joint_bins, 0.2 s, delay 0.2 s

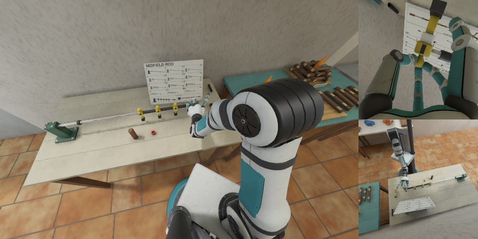R joints -49 26 135 -154 60 117, 515 382 970, 87 44 -23, -25 79 56, 16, tips 0 -17 145, 89 -29 145, 10 13 145, -8 11 144, -89 -29 145. Torso joints 630. Base. Camera 3 222 1563, 48 26 -84, 48 -88 0

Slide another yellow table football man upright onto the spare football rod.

117 129 125 141 128 123 1 128 128 128 128 128 128 128 128 128 128 128 128 128 128 128 128 128 128 128
